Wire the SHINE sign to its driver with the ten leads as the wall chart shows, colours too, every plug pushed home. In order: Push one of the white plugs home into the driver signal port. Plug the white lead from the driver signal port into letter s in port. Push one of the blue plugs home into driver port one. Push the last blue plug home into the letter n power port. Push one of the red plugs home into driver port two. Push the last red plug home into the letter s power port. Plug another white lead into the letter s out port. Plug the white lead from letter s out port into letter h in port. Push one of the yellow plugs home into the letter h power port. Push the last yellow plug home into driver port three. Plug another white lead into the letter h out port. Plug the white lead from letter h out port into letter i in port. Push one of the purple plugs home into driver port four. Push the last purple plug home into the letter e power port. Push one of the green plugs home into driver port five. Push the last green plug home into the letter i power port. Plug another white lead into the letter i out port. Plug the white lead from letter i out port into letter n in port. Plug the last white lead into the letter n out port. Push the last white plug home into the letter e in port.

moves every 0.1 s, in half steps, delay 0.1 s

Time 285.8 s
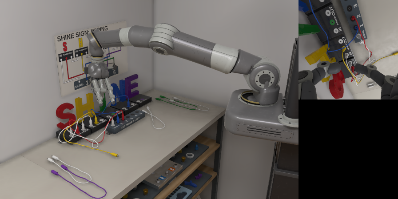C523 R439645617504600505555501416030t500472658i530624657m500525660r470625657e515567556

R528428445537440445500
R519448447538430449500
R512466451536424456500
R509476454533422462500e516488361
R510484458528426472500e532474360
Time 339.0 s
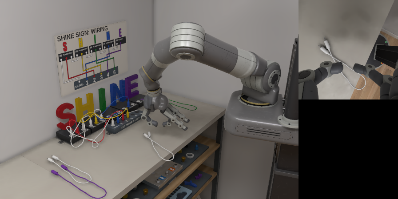C523 R513671589516598514595488470023t500476658i530623659m500522660r470625657e532553500

R478424577499524501500
R474434599497530503500
R472450612497534503500
R472464618497536503500
R470476619497536503500
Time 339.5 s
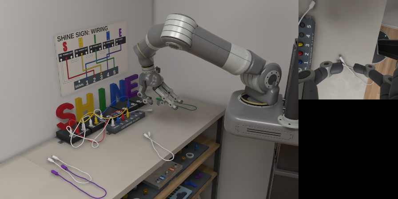C523 R506655615517598506583489445023t500476658i530623659m500522660r470625657e523552523

R472490620497538503500
R473500622498538504500
R475514621500536506500
R476528616500534506500
R479546611500534506500
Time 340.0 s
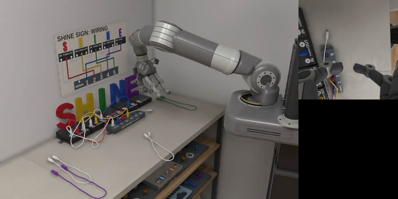C523 R498656648516599498558489420023t500476658i530623659m500522660r470625657e516566558

R484564604501530507500
R492586586501522507500
R498596564501514504500
R501584537503508503500
R504564516
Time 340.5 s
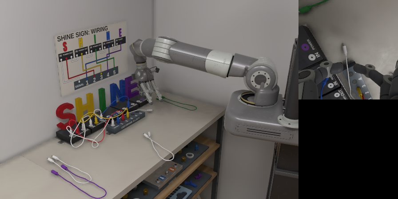C523 R497678669513599494542489410023t500476658i530623659m500522660r470625657e519586582

R501532501
R500510500
hold
hold
R508522500500482500500
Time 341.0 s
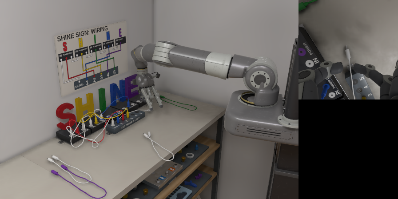C523 R497682670512599495542491410023t500476658i530623659m500522660r470625657e519588582

R518542502499466501500e497516494
R520548501499468501500e497516494
R513542502500476500500
R508534500500484500500
R506528500
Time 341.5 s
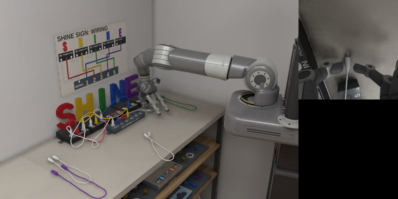C523 R501693670513599498563490423023t500476658i530623659m500522660r470625657e518592583

R503518500501498501500
R500510500
hold
hold
Rt500504500i500502498m500496500
Rm500495500
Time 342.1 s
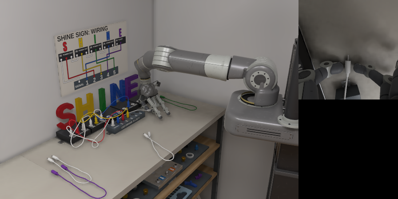C523 R501696670512599498564491424021t500477658i530623659m500521660r470625657e518593583

Rt500504500m500495500
Rt500504500m500495500
R500500500m500495500
Rt500503500m500495500
Rt500499500m500499500
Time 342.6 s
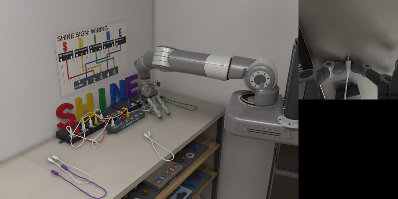C523 R501696670512599498564491424010t500482658i530622660m500514660r470625657e518593583

Rt500503497i500501499m500494496r500497503
Rt500507495i500497502m500488492r500493506
Rt500510494i500494505m500484491
Ri500492506m500486492r500492506
Rt500510495i500494504m500485492r500492506
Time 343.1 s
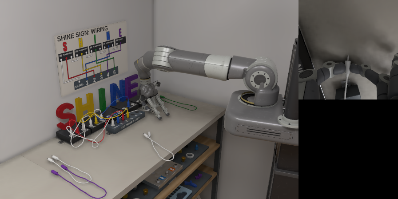C523 R501696670512599498564491424007t500482657i530614666m500512658r470618663e518593583

Ri500496503m500486493r500492506
Ri500499501r500492505
Rr500492505
R501498499m500485492r500492505
R505486490500494500500r500492505
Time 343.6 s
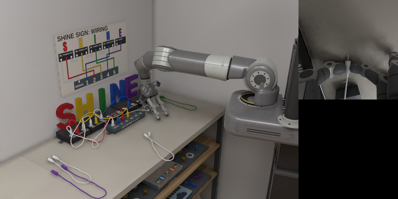C523 R501696670512599498564491424006t500483657i530608670m500512659r470606671e518593582

R508474482500486500500r500492504
R514472471500468500500
R519480464499450499500
R519488461500442497500i500499500r500496502
R519494461501440499500
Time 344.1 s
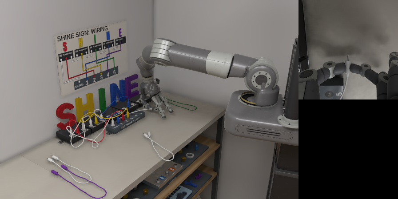C523 R505691663512599503587491451006t500483657i530608670m500512659r470598675e516581573

R520500463500442500500
R520504463499442499500i500495503e501458469
R519510464499440499500i500493504e503464473
R517514465500444500500
R514520474500462500500
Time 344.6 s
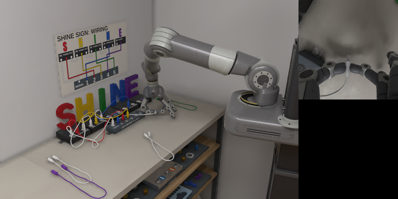C523 R511693653509599509599491505006t500483657i530601674m500512659r470595677e517569565

R509522486500480500500i500497501
R505516493
Ri500497501
R501504499500500500500i500497501
hold
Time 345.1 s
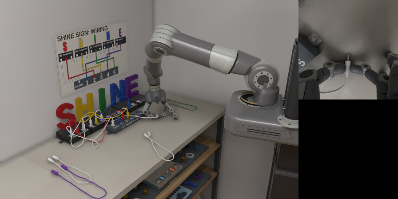C523 R512695650509599510598490515006t500483657i530597675m500512659r470597676e516569564

hold
Rt500507496i500499500m500489494
Rt500502499i500501500m500496498r500499500
Rt500499500m500501500r500501500
Rt500498500m500502500r500500501
Rt500497500m500503500r500499500
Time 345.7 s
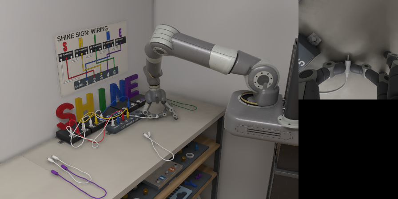C523 R512695650509599510598489515010t500481658i530597676m500514660r470599675e516569564

R501502501t500496500m500503500r500499500
Rt500494500i500513492m500506500r500510494
Rt500496500i500517490r500514492
Ri500519489r500523484
Ri500516488
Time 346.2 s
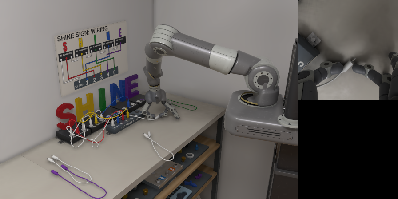C523 R512696651509599510598490515021t500476657i530612667m500520659r470612667e517569564

Ri500511491m500501501r500512491
Ri500508494
Rr500502498
R500498500
R499492499
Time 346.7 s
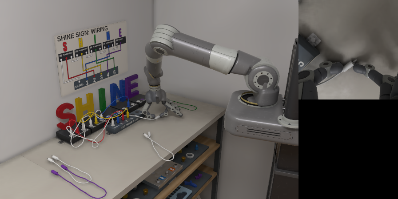C523 R512695651508599510598490514023t500476657i530624657m500521660r470624658e517569564

R499470493507500502500
R499450484517498501500
R498450472533496500500
R499460466547494501500
R498464462552494501500
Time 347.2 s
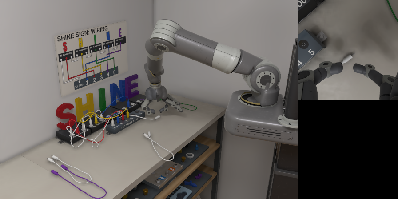C523 R511685646506594532598488515023t500476657i530624657m500521660r470624657e517561545

R499472466552494501500
R501484475550494501500
R500490479548494502500
R499494482547494501500
R502500490544494501500
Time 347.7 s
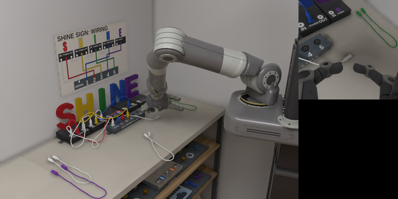C523 R511679640501571571598484514023t500476657i530624657m500521660r470624657e519565517

R499506499538494500500
R496506504523496501500e493526490
R497502500508498500500
hold
hold
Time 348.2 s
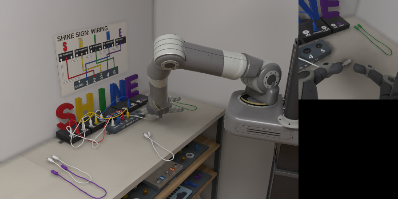C523 R511680640499557582597482514023t500476657i530624657m500521660r470624657e518568516

hold
R500500500
R501502504500504500500e497510497
R501508510500510500500e494520497
R498514513500512500500e492510515
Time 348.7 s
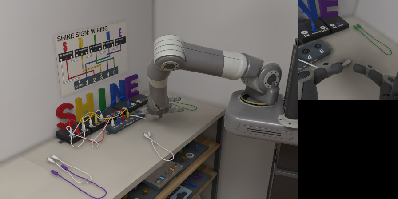C523 R511680641501557582598482511023t500476657i530624657m500521660r470624657e518570516

R499516514500512500500e491490546
R501514516500514500500e491480562
R501512516500516500500e494480562
R499512514500514500500
R499512514500514500500
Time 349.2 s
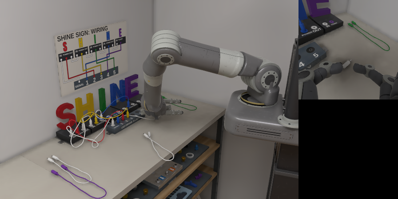C523 R511684644512556582598482498023t500476657i530624657m500521660r470624657e516567530

R499522517500518500500
R497538524500524500500
R499542523500522500500
R501534513500512500500
R501522504499504501500
